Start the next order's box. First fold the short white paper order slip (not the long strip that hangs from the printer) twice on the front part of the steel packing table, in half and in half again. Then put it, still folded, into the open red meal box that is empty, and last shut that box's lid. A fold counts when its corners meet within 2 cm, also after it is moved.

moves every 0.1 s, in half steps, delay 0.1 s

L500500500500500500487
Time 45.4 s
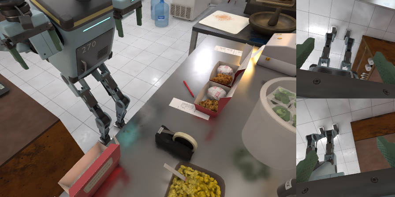C547 R411577373499600500441500419110e338542364 L479583428500600500442500418110e516540494

L514514492500486500500
L534534479497464500484
L556552468494448499500
L570562463494444499487
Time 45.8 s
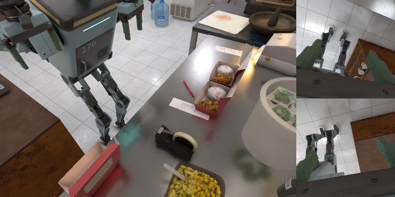C547 R411577373499600500441500419110e338542364 L483586426500600499453499412084e517542494

L577572460494444499500e515528494
L579576456496446498487e512528489
L579574456496446498500
L581576455494444499487
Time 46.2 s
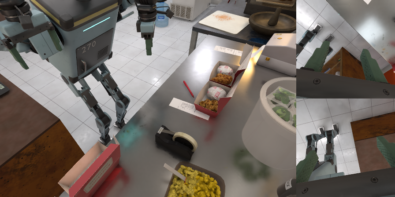C547 R411577373499600500441500419110e338542364 L501603416502600496497496400058e520548493

L584578455494444499500
L581576455494446499487
L578578457496446498500
L578582457496444498487
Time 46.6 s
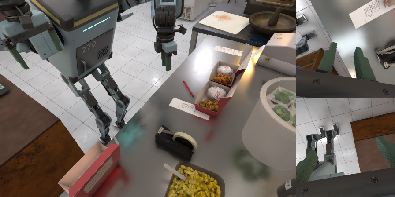C547 R411577373499600500441499419110e338542364 L516618408504600494533493406033e522557487

L572588459493444498500e493546460
L564592462493446498497e490552460
L555592469496446498500
L544590475496446498500
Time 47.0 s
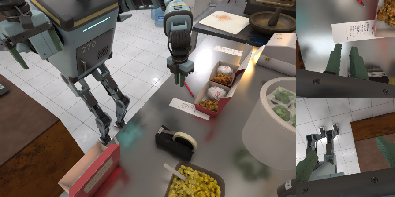C547 R411577373499600500441499419110e338542364 L532636399508600494568490427017e521568479

L531582482496458498500
L520570487496478498500
L510544493497492500500
L503518498
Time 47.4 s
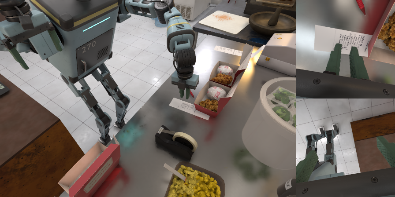C547 R411577373499600500441499419110e338542364 L539655395510599494586488451017e519580472

hold
hold
L518524491
L536546485
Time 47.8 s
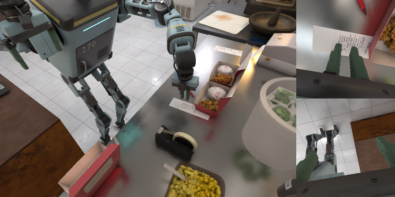C547 R411577373499600500441500419110e338542364 L540657395510599494587488451017e518582472

L529544489
L514524492
L506510495
L506504495
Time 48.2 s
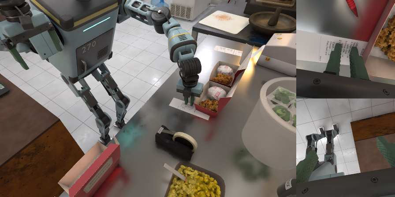C547 R411577373499600500441500419110e338542364 L545664393510599494587488451017e514590467

L509504496
L508506497
L506510495
L505510496
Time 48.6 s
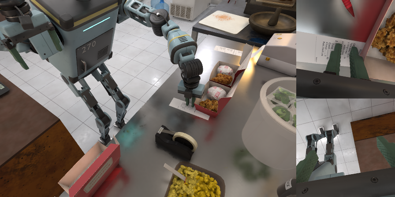C547 R411577373499600500441499419110e338542364 L547665392510599494587488451017e512592465

L503508498
L500504500
L494504505
L484502509500500500540
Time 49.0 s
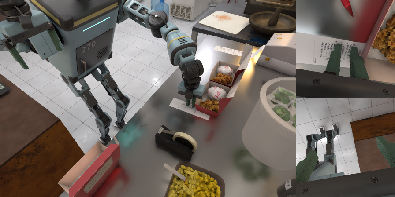C547 R411577373499600500441500419110e338542364 L547666392510599494587488451016e511594463

L477500512500500500540
L475500513500500500540
L476500515500500500540
L476500515500500500540
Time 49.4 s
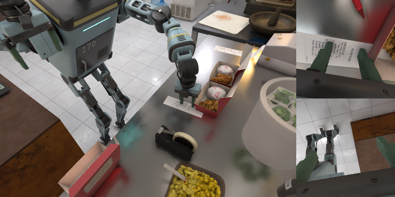C547 R411577373499600500441500419110e338542364 L542666394510599494586488451055e515590468

L476502515500500500540
L476502515500500500534
L480504513
L487504510
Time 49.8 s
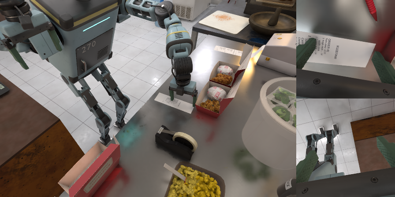C547 R411577373499600500441500419110e338542364 L538665397510599494586488451105e519586472

L492504506
L497504502
hold
hold
L500494500
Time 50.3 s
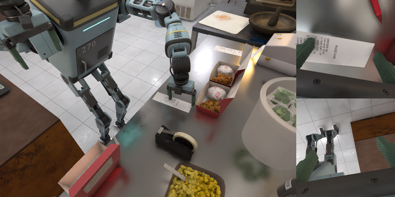C547 R411577373499600500441500419110e338542364 L536665398510599494587488451110e520585474

L498482501
L487480502
L470490507501500502495e501478502
L452506513508500511500
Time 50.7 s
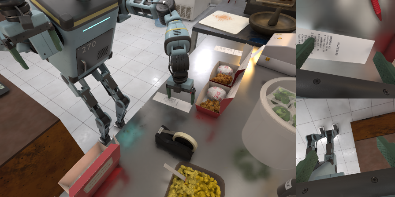C547 R411577373499600500441499419110e338542364 L534662398510599494586488451108e520583474

L442516516513498520500
L458522511509500516500
L485520504
L498516501
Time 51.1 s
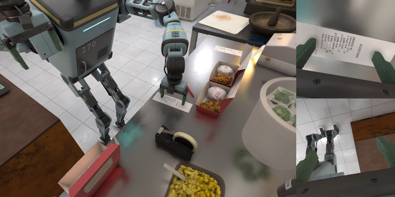C547 R411577373499600500441500419110e338542364 L525665401500600500587500451105e520583473

L500512500
L500508500
hold
hold
L498506501500500500490
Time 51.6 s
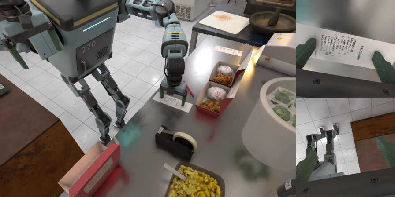C547 R411577373499600500441499419110e338542364 L525667401500600500587500451105e520585473

L497506502500498500490
L497506502500498500490
L495506504500500500490
L495506504500500500490
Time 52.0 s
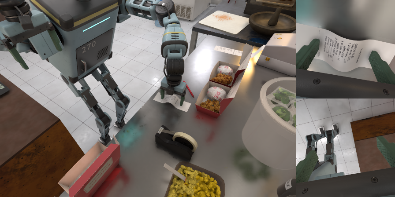C547 R411577373499600500441500419110e338542364 L524667401500600500588500452086e520585473

L495506504500500500490
L498506504500500500490
L498506504500500500490
L495506504500500500490
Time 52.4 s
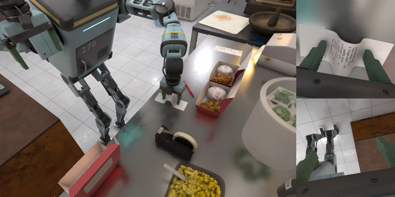C547 R411577373499600500441500419110e338542364 L523667402500600500587500452066e520584474

L495506504500500500490
L497504502500500500490
L498498504500500500490
L500488503500500500490
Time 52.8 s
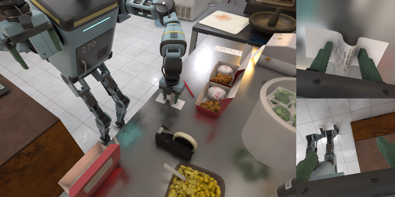C547 R411577373499600500441500419110e338542364 L522667402500600500587500452047e520584474

L500476500500500500490
L500466500500500500490
L500460500500500500490
L500454500500500500490
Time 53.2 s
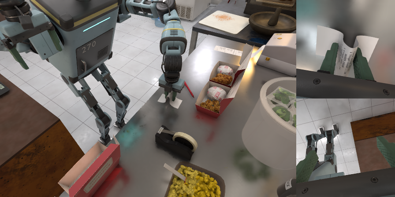C547 R411577373499600500441500419110e338542364 L522662402500600500587500452027e521581475

L498452501500500500490
L500450500500500500492
L500456500500500500493
L500474500
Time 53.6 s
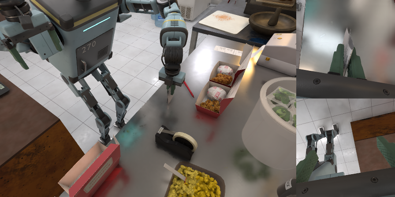C547 R411577373499600500441500419110e338542364 L522652402500600500587500452007e521575477

L500492500501500502495
hold
L500502500
hold
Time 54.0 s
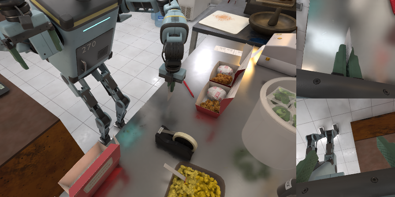C547 R411577373499600500441500419110e338542364 L522648402500600500587500452002e521574477

hold
L500502503485524496500
L498504504470550493500
L496504508461560491500e539496573
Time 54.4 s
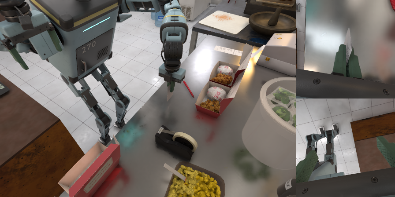C547 R411577373499600500441500419110e338542364 L522649403501600493581495441002e523574479

L494504509462560493500e535500574
L493504510464558492500e533516575
L492504513464558492500e530526575
L492504516464558492500e527534577
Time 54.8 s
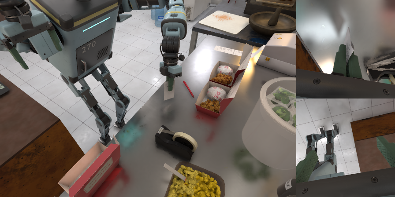C547 R411577373499600500441500419110e338542364 L521650405498594466547470417002e530574495

L490504517464560492500e522538573
L488504517464560492500e516544565
L489504516464560492500
L488502514464558492500e506572558
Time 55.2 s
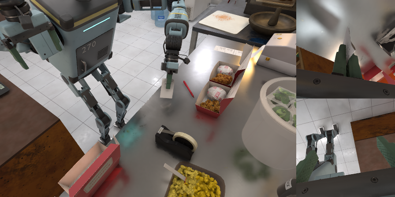C547 R411577373499600500441500419110e338542364 L519650408483582446507446416002e535582510

L488502514462560493500e499598556
L489500516461560491500e489610546
L492504516466556491500e484596532
L503518520478536494500
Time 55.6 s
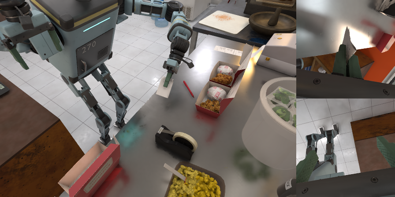C547 R411577373499600500441500419110e338542364 L516651412462568437471426439002e535601522

L512536526
L519540528502502496500
L521540532508500494500
L519534528514500489500
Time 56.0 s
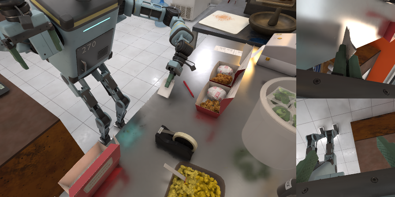C547 R411577373499600500441500419110e338542364 L519658417457566438462425446002e533610527

L517530522522500483500
L512522516532500479500
L508518511538500474500
L505514506541500472500
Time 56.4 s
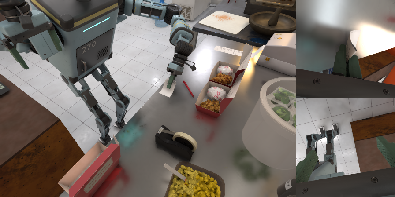C547 R411577373499600500441499419110e338542364 L522664422466581452454441433002e534606525

L504512505543500471500
L502508503543500471500e498452424
L501506502543500471500
L501508502539500471500
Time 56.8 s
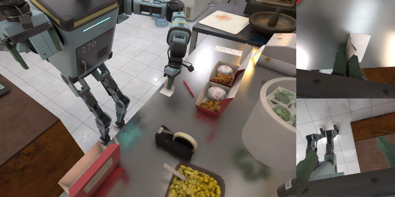C547 R411577373499600500441499419110e338542364 L523665423486597480445475420002e535597512

L501512502535500474500
L501514502527500483500
L498512501517500490515
L502510506
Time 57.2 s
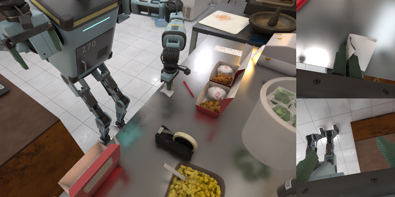C547 R411577373499600500441499419110e338542364 L523666423502600503443503418002e532591497

L507506512502502499526
L510504517503500500500
L509504516503500500500
L504496509497500502500
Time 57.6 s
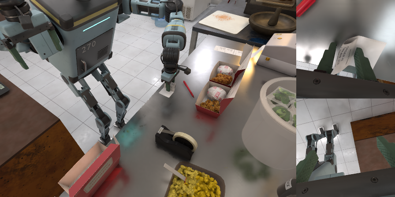C547 R411577373499600500441499419110e338542364 L524666425504600505443506418034e532591496

L501488504492502506500
L501484502
L500490500498500501540
L499496498500500500540
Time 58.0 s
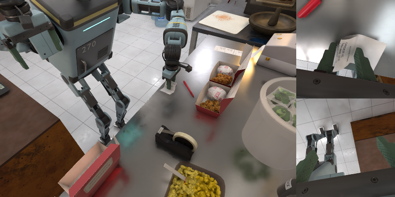C547 R411577374499600500441499419110e338542364 L525664426502600502443502418034e533590500

L499500498500500500540
L500500500500500500529
hold
hold
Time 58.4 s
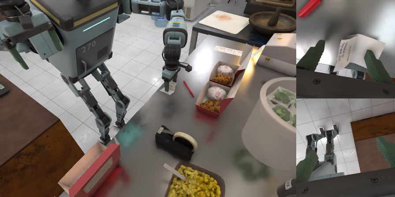C547 R411577373499600500441500419110e338542364 L525664426502600502443503418074e533590500

hold
hold
hold
hold
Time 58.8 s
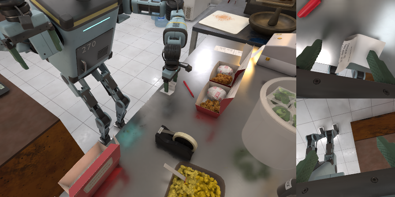C547 R411577373499600500441499419110e338542364 L525664426502600502443503418084e533590500

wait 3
L499500498
L490496487508500497500
L483494478514500492500
L486502481518500487500
L494512492521500484500
